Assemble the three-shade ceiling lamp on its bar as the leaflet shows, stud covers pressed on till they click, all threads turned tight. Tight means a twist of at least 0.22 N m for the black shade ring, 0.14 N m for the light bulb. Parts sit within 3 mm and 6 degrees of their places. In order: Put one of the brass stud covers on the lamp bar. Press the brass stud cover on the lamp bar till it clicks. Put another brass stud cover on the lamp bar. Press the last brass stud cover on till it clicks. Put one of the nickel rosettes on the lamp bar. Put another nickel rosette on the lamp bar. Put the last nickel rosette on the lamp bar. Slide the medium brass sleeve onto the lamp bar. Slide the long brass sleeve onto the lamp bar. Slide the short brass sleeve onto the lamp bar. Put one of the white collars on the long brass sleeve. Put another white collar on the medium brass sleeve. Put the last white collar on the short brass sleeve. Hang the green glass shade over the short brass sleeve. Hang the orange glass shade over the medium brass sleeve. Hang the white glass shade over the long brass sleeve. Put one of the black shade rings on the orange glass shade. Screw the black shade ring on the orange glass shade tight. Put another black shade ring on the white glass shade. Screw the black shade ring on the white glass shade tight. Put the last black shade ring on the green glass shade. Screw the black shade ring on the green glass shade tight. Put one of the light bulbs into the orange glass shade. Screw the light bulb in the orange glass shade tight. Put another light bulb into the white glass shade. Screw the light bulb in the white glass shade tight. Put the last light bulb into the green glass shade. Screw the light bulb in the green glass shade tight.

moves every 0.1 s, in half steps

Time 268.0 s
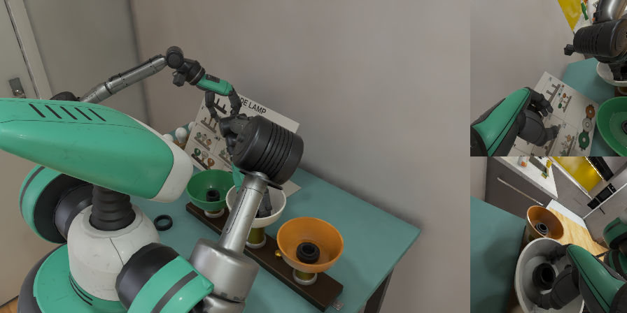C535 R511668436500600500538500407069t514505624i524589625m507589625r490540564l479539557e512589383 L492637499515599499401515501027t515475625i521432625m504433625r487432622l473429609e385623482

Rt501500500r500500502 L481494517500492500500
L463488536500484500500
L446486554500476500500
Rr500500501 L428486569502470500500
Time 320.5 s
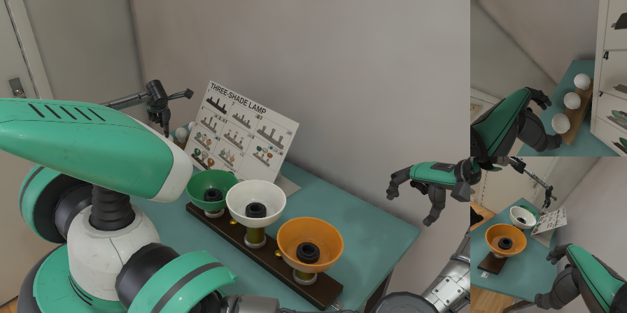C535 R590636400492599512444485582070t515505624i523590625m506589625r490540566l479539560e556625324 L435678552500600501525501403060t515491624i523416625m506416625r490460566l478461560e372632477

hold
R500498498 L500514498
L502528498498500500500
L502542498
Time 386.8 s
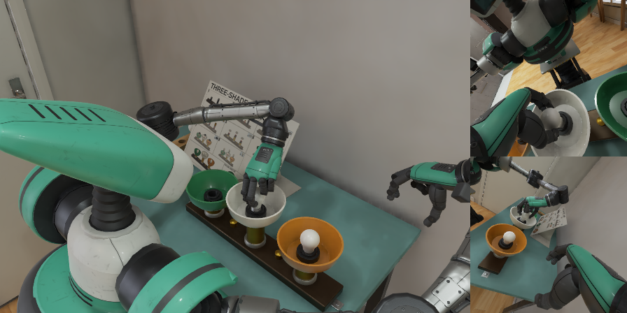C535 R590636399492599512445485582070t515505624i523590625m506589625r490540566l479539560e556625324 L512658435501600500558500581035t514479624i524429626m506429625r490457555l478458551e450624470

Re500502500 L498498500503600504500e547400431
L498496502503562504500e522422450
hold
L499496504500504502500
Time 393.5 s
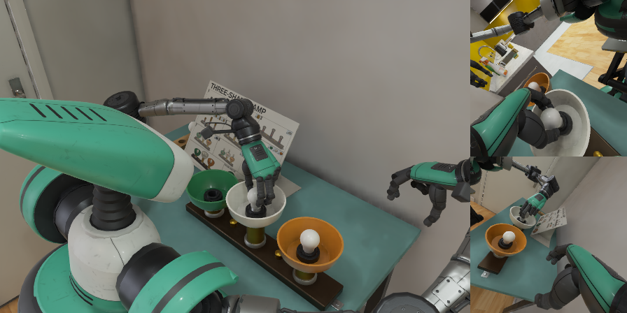C535 R590636400491599512445485582070t515505624i523590625m506589625r490540566l479539560e556625324 L512658435500600500459500591036t516479624i524429625m507429625r490457556l478458551e424623483

L498496498500614500500
L498496498502614502500e599504459
L498496498502614502500e595490450
L498496498502614500500
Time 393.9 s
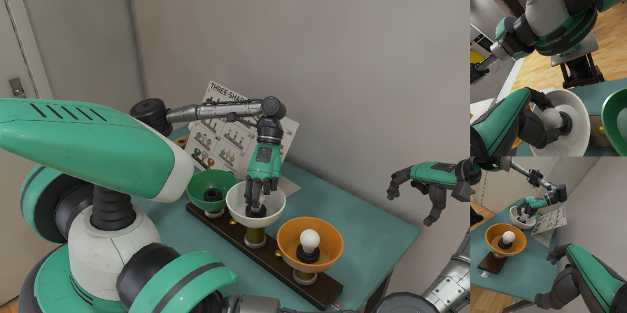C535 R590636400492599512445485582070t515505624i523590625m506589625r490540566l479539560e556625324 L512658435500600500537500593036t516479624i524429625m507429625r490457556l478458551e443625475

L498496498500612500500e578476443
L500496498502610502500e562436435
L500494498502590502500e540410439
L498494500502550500500
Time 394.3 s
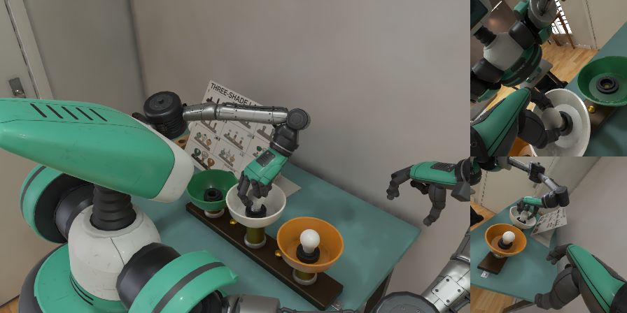C535 R590636400491599512444485582070t515505624i523590625m506589625r490540566l479539560e556625324 L512658435500600499587500548036t517479624i525428625m507429625r490457556l478458551e455615463

hold
Lt499477494i498513497m499511497
hold
hold
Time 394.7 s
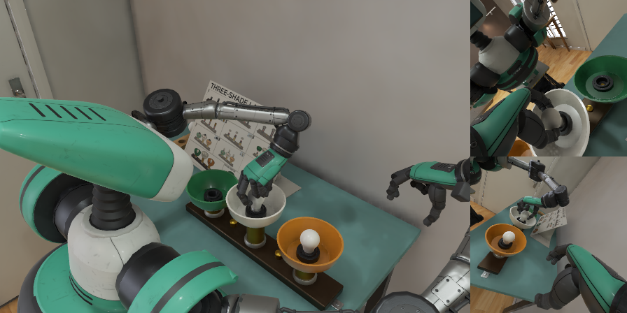C535 R590636400491599512445485582070t515505624i523590625m506589625r490540566l479539560e556625324 L512658435500600500589500546036t516479624i524428625m506429625r490457556l478458551e456613462

Lt500482496i498510498m500509497
L500492498t500493499i499504499m500503499e501488494
L500492498502498500500t500501500i500499500m500499500
L500494498502490500500m500499500
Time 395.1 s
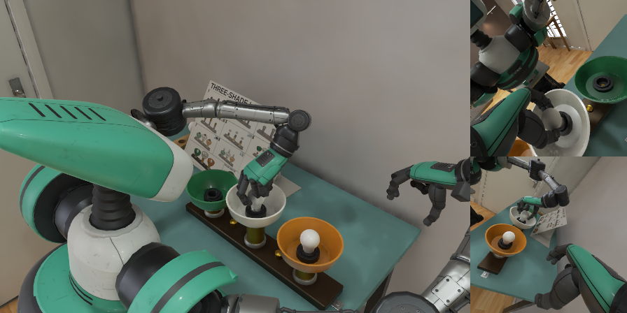C535 R590636400491599512445485582070t515505624i523590625m506589625r490540566l479539560e556625324 L512658435500600500588500547039t516481625i524427625m506427626r490457556l478458551e456611461

L498496500500454500500t500501500i500499500m500499500
Re500502500 L498498500500416500500t500501500i500498500m500498500e454498540
L498500502500392500500t501504500i500495500m500495500r500501501l500500501
L496500503500386498500t500510500i500490500m500490500r500502504l501502503
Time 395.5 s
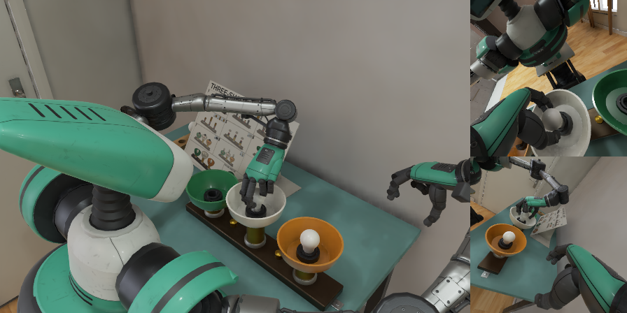C535 R590636399491599512445485582070t515505624i523590625m506589625r490540566l479539560e556625324 L512658435500600501556499583044t516483625i524424625m506425626r490457556l478458551e448611468

L496500501498386498500t500508500r500501503l500501503e409520564
L498500500498386498500r500501506l500502505
L498500500498386498500t500501500i499499500
L498498500500386498500t500499500r500500502l500500503e400470523
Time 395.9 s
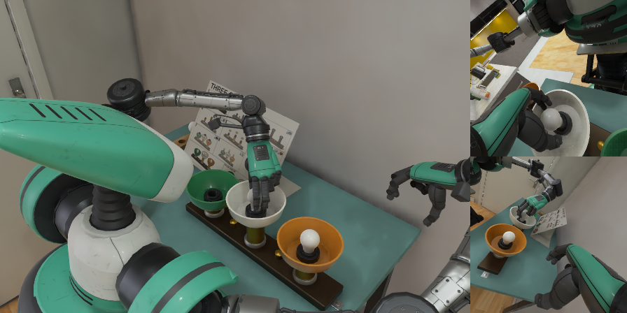C535 R590636400491599512445485582070t515505624i523590625m506589625r490540566l479539560e556625324 L511658435499600501480499598060t515491625i524416625m506416626r490459562l478461557e430612478

L498500498500386498500r500500502l501500502
L498500498500386498500r500500502e419436489
L500500498499392496500
L500500498499398496500r500500502l500500501e456406453
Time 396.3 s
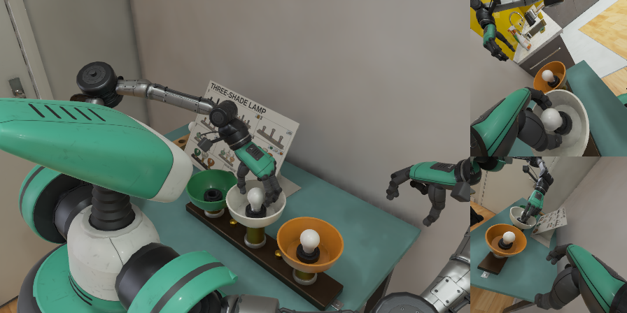C535 R590636400491599512445485582070t515505624i523590625m506589625r490540566l479539560e556625324 L511658435499600500413499548059t515490625i523416626m506416626r490459564l479461559e414600477

L500500498500402498500
L498500498500404498500r500501501e494384406
L498500498500404498500
L498500500502402500500e526420402
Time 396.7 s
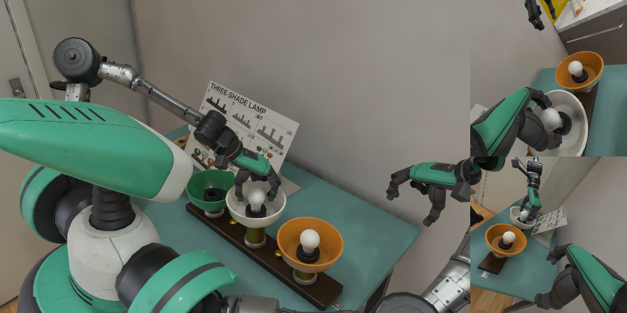C535 R590636400491599512445485582070t515505624i523590625m506589625r490540566l479539560e556625324 L511658435499600499400499492059t515490625i523416626m506416626r490460566l478460559e412579460

L500500502502400500500e543462442
L500502502502396500500e561496478
L500502502502390500500e581516497
L500502500502386500500e596530502
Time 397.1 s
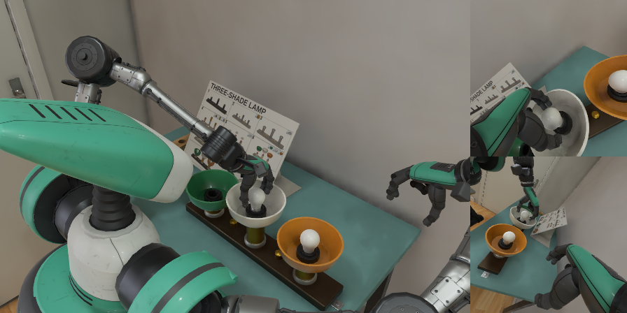C535 R590636400492599512444486582070t515505624i523590625m506589625r490540566l479539560e556625324 L511658435500600499438499421059t515490625i523416626m506416626r490460566l478460559e423576453

L500500500502386500500e602542501
L498500498500386500500e599546496
L498502498500394502500
L498502500500432502500
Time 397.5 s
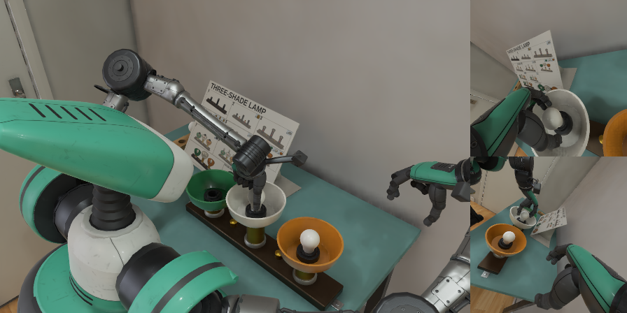C535 R590636400492599512445485582070t515505624i523590625m506589625r490540566l479539560e556625324 L511658435501600499509499400059t515490625i523416626m506416626r490460566l478460559e441583452

L498502500502472502500
hold
hold
L500500500t500498500i500502500m500503500
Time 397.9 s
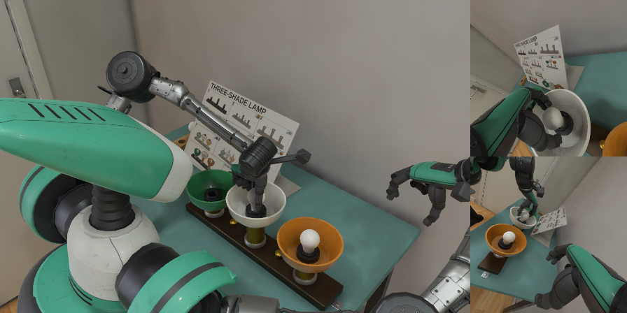C535 R590635400492599512445485582070t515505624i523590625m506589625r490540566l479539560e556625324 L511658435500600500514500401059t515490625i523416626m506416626r490460566l478460559e444584450

Lt500496500i500505500m500505500
Lt499496500m500505500
Lt499496500i500505500m500506500
Lt500496500i500505500m500506500
